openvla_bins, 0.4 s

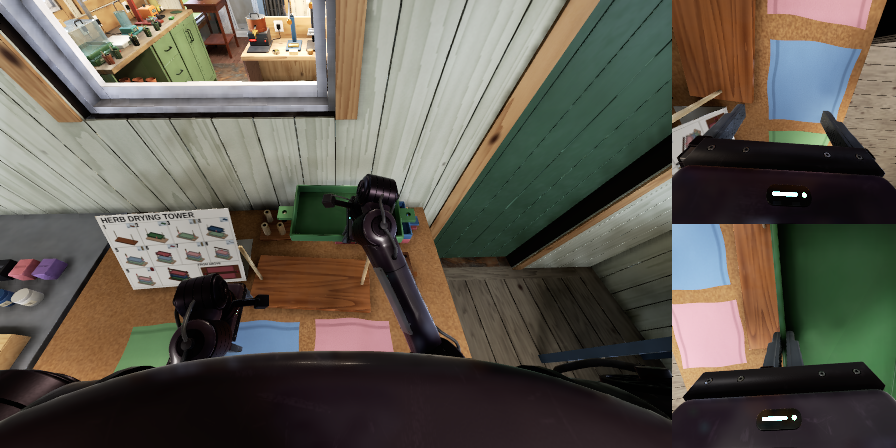R 30 37 631, -26 48 84, 2 -86 50, 6. L -236 247 566, 0 58 82, 0 82 -58, 110. Base. Head 0 54. Camera 843, 1 -58 -81

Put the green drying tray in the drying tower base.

87 159 107 129 129 131 1 128 128 128 128 128 128 255 128 128 128 128 128
